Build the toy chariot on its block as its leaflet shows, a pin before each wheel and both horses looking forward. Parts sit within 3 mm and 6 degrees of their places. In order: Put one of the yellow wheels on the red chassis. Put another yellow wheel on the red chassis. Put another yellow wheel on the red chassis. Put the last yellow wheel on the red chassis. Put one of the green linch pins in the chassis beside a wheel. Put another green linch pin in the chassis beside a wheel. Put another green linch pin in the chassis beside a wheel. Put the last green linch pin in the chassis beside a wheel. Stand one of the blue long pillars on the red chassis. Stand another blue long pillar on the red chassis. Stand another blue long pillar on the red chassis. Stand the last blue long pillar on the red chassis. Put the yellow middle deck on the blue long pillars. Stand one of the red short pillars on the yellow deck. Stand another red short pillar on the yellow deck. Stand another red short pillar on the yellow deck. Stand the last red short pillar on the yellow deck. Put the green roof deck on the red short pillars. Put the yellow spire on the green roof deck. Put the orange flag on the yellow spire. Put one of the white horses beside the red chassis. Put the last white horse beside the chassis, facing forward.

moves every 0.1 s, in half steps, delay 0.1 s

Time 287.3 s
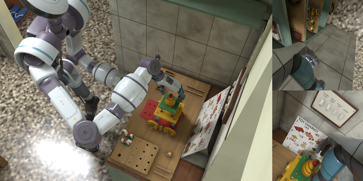C557 R535848467500600498593499464069t521513653i534603655m509602655e431818395 L473967583482534592430430512056t522481653i530404655m506404654e375920600

R503546414502450501500t500509500i500492500m500491500
R505556402503442500500t500511500i500490500m500490500
R505560402503438500500t500511500i500489500m500489500
R506564404501436498500t500510500i500489500m500489500e430514466
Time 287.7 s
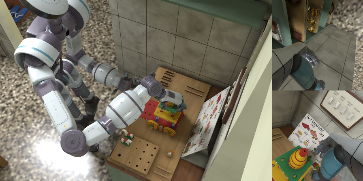C557 R536859450499600499600501502046t521525653i534592655m509591655e415822386 L473967583482534592430430512056t522481653i530404655m506404654e375920600

R508564405501436498500t500509500i500489500m500489500
R507566406503438500500t500510500m500494500
R507566409503440500500t500509500i500493500m500494500
R506572414503440500500t500504500i500495500
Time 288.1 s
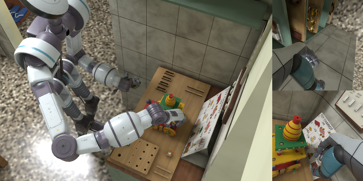C557 R537870434499600499592501540026t521535654i534581655m509581655e408824383 L473967583482534592430430512056t522481653i530404655m506404654e375920600

R505578418501438498500i500498499m500498499
R505590428500438500500t500505499i499496499m500496499
R505594441500438500500t500502500i500499500m500499500
R504590462499444502500t500501500
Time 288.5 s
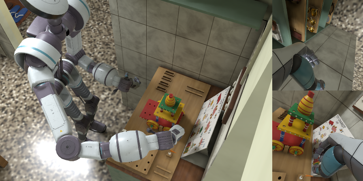C557 R539889417500600501562499578015t522540653i534576654m509576654e413834388 L473967583482534592430430512056t522481653i530404655m506404654e375920600

R502578478499454502500m500501500e552524538
R502556491499472502500e536512525
R501534496497488500500
hold
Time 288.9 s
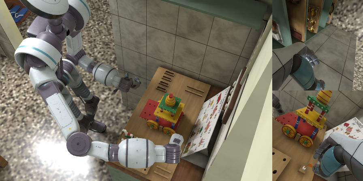C557 R539901414500600501543499590017t521539653i534577655m509577654e421838393 L473967583482534592430430512056t522481653i530404655m506404654e375920600

R498504499
hold
hold
hold
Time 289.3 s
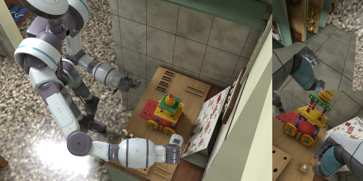C557 R539902414500600500543500590017t521539653i534577655m509577654e421838393 L473967583482534592430430512056t522481653i530404655m506404654e375920600

hold
R500520500
R499538502502498501500
R500544503
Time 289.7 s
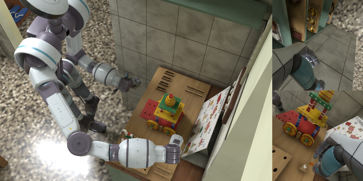C557 R539904414500600500543500590017t521539653i534577655m509577654e421839394 L473967583482534592430430512056t522481653i530404655m506404654e375920600

R502528501500498500500t500502500i500498500m500498500
R500514500t500506500i500494500m500495500
hold
Rt500505500i500494500m500495500
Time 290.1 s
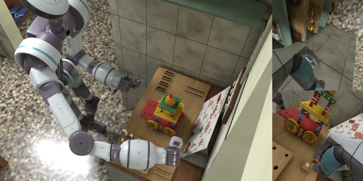C557 R539909414500600501542499591008t522544653i534572655m509573654e422842396 L473967583482534592430430512056t522481653i530404655m506404654e375920600

Rt500505500i500494500m500495500
Rt500505500i500494500m500495500
Rt500505500m500495500
R500498500t500504499i499497499m500499499
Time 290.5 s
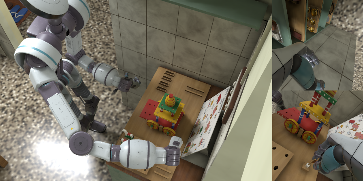C557 R539909414500600501542500591000t522547654i534567655m509568655e422842396 L473967583482534592430430512056t522481653i530404655m506404654e375920600

R500494500t501511495i498495497m499496497
R500476500t502518492i498492496m499493495
R501452498500504500500t502518493m499492496
R501424498500518500500i498492497e475466473
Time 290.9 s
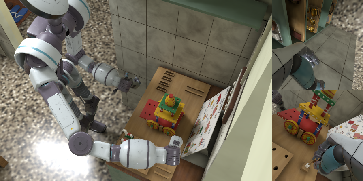C557 R539904414500600500543500590000t522549652i534566654m509568654e421840394 L473967583482534592430430512056t522481653i530404655m506404654e375920600

R499406502501536498500e457458461
R497386508500550497500e441452452
R495372516501558496500e440446453
R494372531502562497500
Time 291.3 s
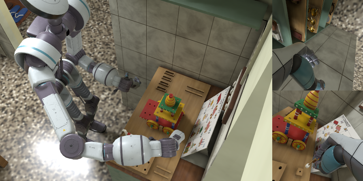C557 R539883415501600500569500573000t522549652i533566654m509568654e411830386 L473967583482534592430430512056t522481653i530404655m506404654e375920600

R495372542502564497500
R495384559502562497500
R493394571501560496500
R492402582501560496500
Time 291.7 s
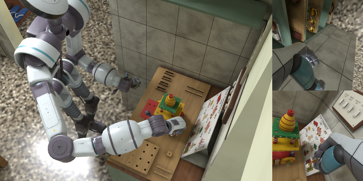C557 R537858426503600499593498536000t522549652i533566654m509568654e405820381 L473967583482534592430430512056t522481653i530404655m506404654e375920600

R491408589502560497500e523456503
R491414597502560497500
R491412599500562497500
R492414605500562497500
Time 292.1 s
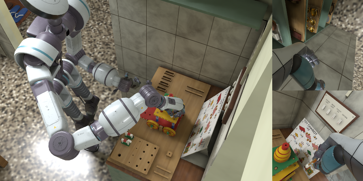C557 R535840444505600499600495494000t522549652i533566654m509568654e412812383 L473967583482534592430430512056t522481653i530404655m506404654e375921600

R492418605501562498500
R492438595500554500500e594458555
R494458579500544500500
R496484550499526502500
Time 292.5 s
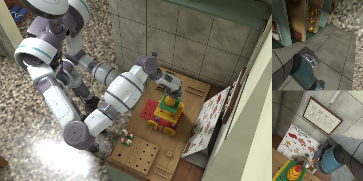C557 R534828461507600497591493460000t522549652i533566654m509568654e426806390 L473967583482534592430430512056t522481653i530404655m506404654e375920600

R497508523499512502500
R498514503
R498508499
hold
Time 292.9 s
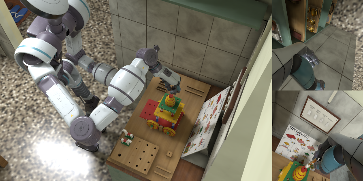C557 R533828466506600496588493452000t522549652i533566654m509568654e433805395 L473967583482534592430430512056t522481653i530404655m506404654e375920600

hold
hold
hold
R500504500500498500500
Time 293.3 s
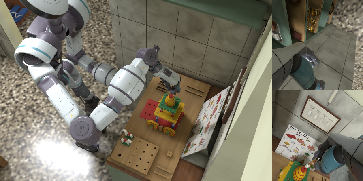C557 R533828466506600496588493452000t522549652i533566654m509568654e433805395 L473967583482534592430430512056t522481653i530404655m506404654e375920600

R500506500
R499510502500498500500
R499510502
R500512500
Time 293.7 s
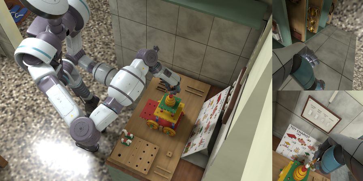C557 R533829467506600497588493454000t522549652i533566654m509568654e433805395 L473967583482534592430430512056t522481653i530404655m506404654e375920600

R500510500
hold
R500502500
hold
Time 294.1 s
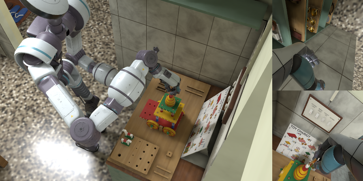C557 R533831467506600497588493454000t521549652i533566654m509568654e432807395 L473967583482534592430430512056t522481653i530404655m506404654e375920600

Rt501516494m499492496
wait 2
R500502500
R500504500
R500508500
R500510500
R500510500
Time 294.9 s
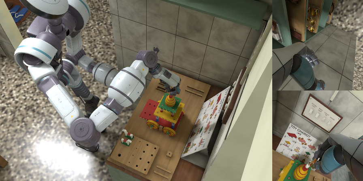C557 R533832466506600497588493454000t521549652i533566654m509568654e432807395 L473967583482534592430430512056t522481653i530404655m506404654e375920600

R500510500
R500508500
hold
hold
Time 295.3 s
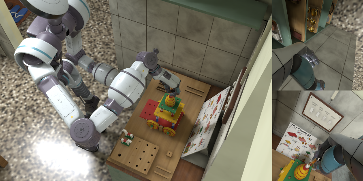C557 R533834466506600496588493454000t521549652i533566654m509568654e432808395 L473967583482534592430430512056t522481653i530404655m506404654e375920600

Rt501512496i499494498m499494497
Rt500504499i500498499m500498499
Rt500499500i500501500m500501500
hold
Rt500499500i500501500m500501500
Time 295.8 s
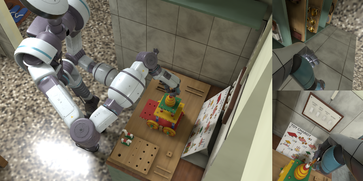C557 R533834466506600497588493454000t521548653i534567654m509569654e432808395 L473967583482534592430430512056t522481653i530404655m506404654e375920600

Ri500501500m500501500
Rt500497500i500503500m500503500
Rt500494500i500507500m500505500
hold
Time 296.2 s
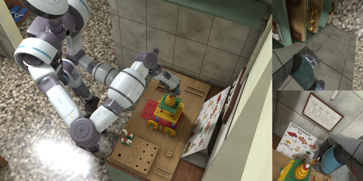C557 R533834466506600497588493454006t521545653i534571654m509572654e432808395 L473967583482534592430430512056t522481653i530404655m506404654e375920600

hold
R500496500
R497472500
R494448501500498500500e502468501
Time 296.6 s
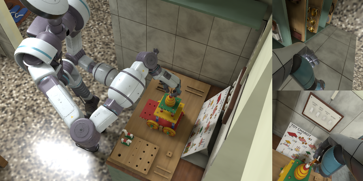C557 R533832466506600497588493454013t521541653i534575655m509575654e432808395 L473967583482534592430430512056t522481653i530404655m506404654e375920600

R487440497499490502500
R475456493499480502500t500497500i500502500m500503500
R453494482500470503500t500495500i500505500m500505500
R433532469500460503500
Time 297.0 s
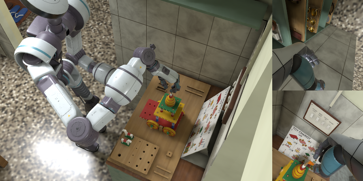C557 R529823466506600496592493462016t521540653i534576654m509576654e430803393 L473967583482534592430430512056t522481653i530404655m506404654e375920600

R418568462500452503500
R414586461500446503500
R414596464500442503500e360538442
R416600465502442504500
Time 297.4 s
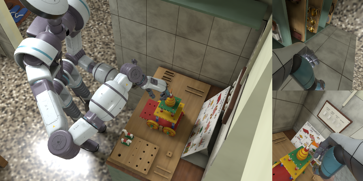C557 R513837459505600497600495496022t521537653i534580655m509580654e409810382 L473967583482534592430430512056t522481653i530404655m506404654e375920600

R417600466502442504500
R419600465502442504500
R417602464502442504500
R418604462502442504500
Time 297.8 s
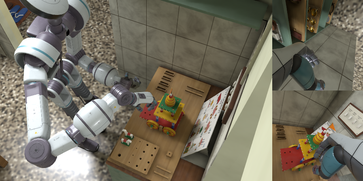C557 R494859451503600498591498541023t521537653i534580655m509580654e377816373 L473967583482534592430430512056t522481653i530404655m506404654e375920600

R423606466502442504500
R429610468502444504500
R438616472502444504500e462510501
R449620478499444504500
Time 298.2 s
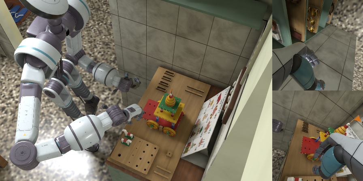C557 R481878446502600500571499570023t521537653i534580655m509580654e365818372 L473967583482534592430430512056t522481653i530404655m506404654e375920600

R464612485499448504500
R479598491500458503500
R491566495500476503500
R496538499500490503500
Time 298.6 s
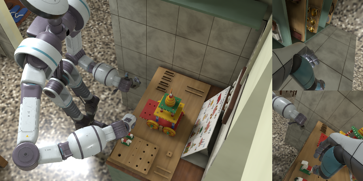C557 R475899443501600500544499590023t521537653i534580655m509580654e364823373 L473967583482534592430430512056t522481653i530404655m506404654e375920600

R500514500
hold
R500500500
hold
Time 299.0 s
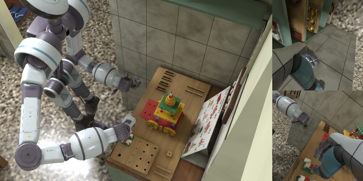C557 R475902443500600500543500590023t521537653i534580655m509580654e366825373 L473967583482534592430430512056t522481653i530404655m506404654e375920600

R500504500
R500518500
R500534500
R500546500
R500546500
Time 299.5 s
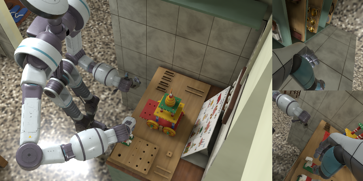C557 R475907443500600500543500590023t521537653i534580655m509580654e366826373 L473967583482534592430430512056t522481653i530404655m506404654e375920600

R500538500
R500524500t501501500i500498500m500499500
R498512499t501504500i500495500m500496500
hold
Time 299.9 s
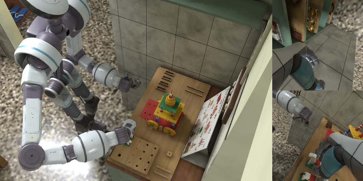C557 R475914443500600500543500590020t521538653i534578655m509578654e367830374 L473967583482534592430430512056t522481653i530404655m506404654e375920600

R500500500i500495500m500496500
Rt500503500i500495500m500496500
Ri500495500m500496500
Rt500503500i500495500m500496500
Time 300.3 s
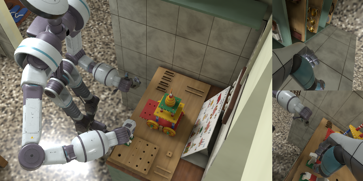C557 R475914443500600500543500590011t522541653i534572655m509573654e367830374 L473967583482534592430430512056t522481653i530404655m506404654e375920600

Rt500498500i500499499m500496500
Rt500502499i499498499m500499499
Rt501509497i499496498m500498498
Rt501516496i499493498m500496498
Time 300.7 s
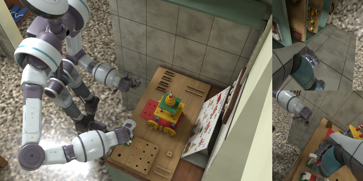C557 R475914443500600500543500590009t522541653i534570654m509571654e367830374 L473967583482534592430430512056t522481653i530404655m506404654e375920600

Rt501516496i499492498m499494498
hold
Rm499493497
R500496500i498492497
R500482500
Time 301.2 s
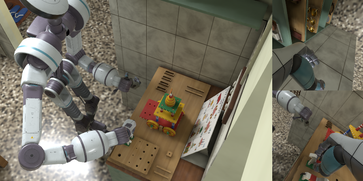C557 R475914443500600500543500590007t521543653i534570655m508571654e367830374 L473967583482534592430430512056t522481653i530404655m506404654e375920600

R502466501e500482497
R510454513
R522450530
R540454559
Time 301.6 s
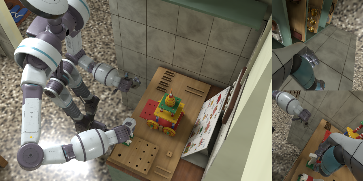C557 R476906444500600500543500590007t521543653i534570655m509571654e369827374 L473967583482534592430430512056t522481653i530404655m506404654e375920600

R560456579501502498500
R572464594503502500500e593520517
R575472596503502500500e601520523
R574476598e604520530
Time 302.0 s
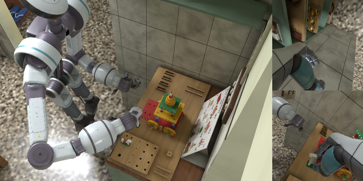C557 R488898461500600501544499590007t521543653i534570655m509571654e387831377 L473967583482534592430430512056t522481653i530404655m506404654e375920600

R571476598501502498500e601520536
R571480598501502498500e601518540
R569490597501502498500e597520545
R562498583502502497500e581518542
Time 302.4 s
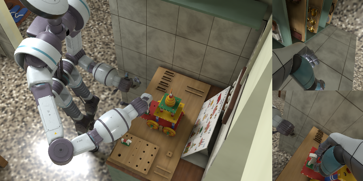C557 R502894480500600502545498589007t521543653i534570655m509571654e408835386 L473967583482534592430430512056t522481653i530404655m506404654e375920600

R548510562
R524518534
R509518512
R500512500
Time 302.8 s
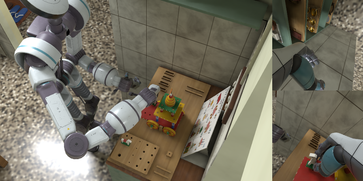C557 R511896492501600502545498589007t521543653i534570655m509571654e416838391 L473967583482534592430430512056t522481653i530404655m506404654e375920600

R498506499
hold
hold
R500502500500502500500
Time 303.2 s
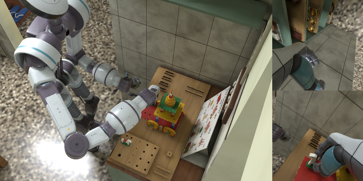C557 R511897492501600503545497589007t521543653i534570655m509571654e416838391 L473967583482534592430430512056t522481653i530404655m506404654e375920600

R497504500500506500500
R497506500
R500506500
R500508500
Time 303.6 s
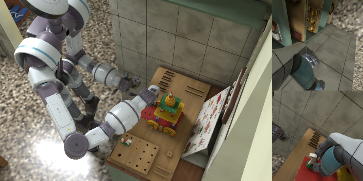C557 R510898492501600503548497588007t521543653i534570655m509571654e416839391 L473967583482534592430430512056t522481653i530404655m506404654e375920600

R500508500
R500508500
R500508500
R499510502
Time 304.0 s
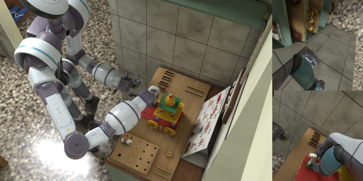C557 R511900492501600503548497588007t521543653i534570655m509571654e415839391 L473967583482534592430430512056t522481653i530404655m506404654e375920600

R500510500
R500508500
R500508500
R500506500
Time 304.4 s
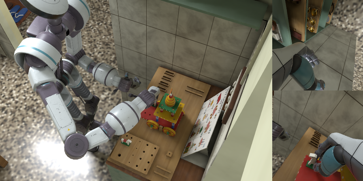C557 R510901492501600503548497588007t521543653i534570655m509571654e415840391 L473967583482534592430430512056t522481653i530404655m506404654e375920600

hold
hold
R500502500t502511497i499494498m500495498
Rt501504499i500498499m500498499
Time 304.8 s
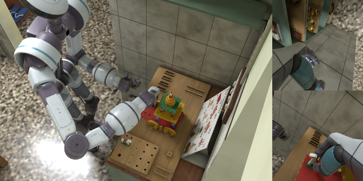C557 R510902492501600503548497588007t521543653i534570655m509571654e415840391 L473967583482534592430430512056t522481653i530404655m506404654e375920600

Rt500499500i500501500m500501500
hold
Rt500499500i500501500m500501500
Rt500499500i500501500m500501500
Rt500497500i500503500m500503500
Rt500494500i500507500m500505500
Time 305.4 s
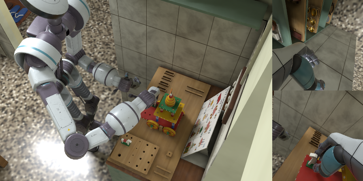C557 R510902492501600503548497588011t521541653i534572655m509573654e415841391 L473967583482534592430430512056t522481653i530404655m506404654e375920600

Rt500496500
Rt500499500
R500496500
R500482500
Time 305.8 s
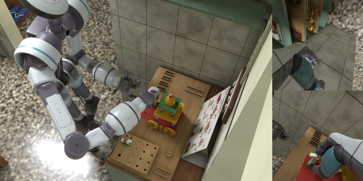C557 R510902492501600503548497588021t521536653i534578655m509578654e415841391 L473967583482534592430430512056t522481653i530404655m506404654e375920600

R500466500
R498450499
R498444499500504503500e503470490
R498448493502520501500
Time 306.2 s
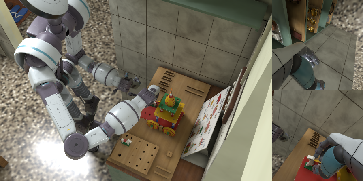C557 R510896492501600503548497588021t521537653i534579655m509578654e415838391 L473967583482534592430430512056t522481653i530404655m506404654e375920600

R494462488502538501500t500499500i500501500m500502500
R485474481500554500500
R480478474500562500500
R478484470500566500500
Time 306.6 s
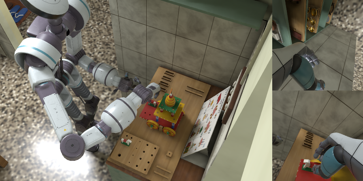C557 R508887489501600503571497570022t521537653i534579655m509580654e409833386 L473967583482534592430430512056t522481653i530404655m506404654e375920600

R476490469500566500500
R476492469500566500500
R477494467499566502500e481512495
R477496467499566502500e490510500
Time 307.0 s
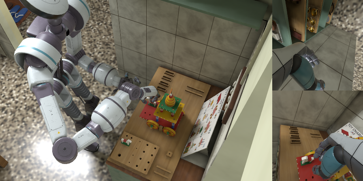C557 R504885483502600503593497536023t521537653i534580655m509580654e404835384 L473967583482534592430430512056t522481653i530404655m506404654e375920600

R477498467499566502500
R477498467499566502500
R476500469499566502500
R476500469497566500500
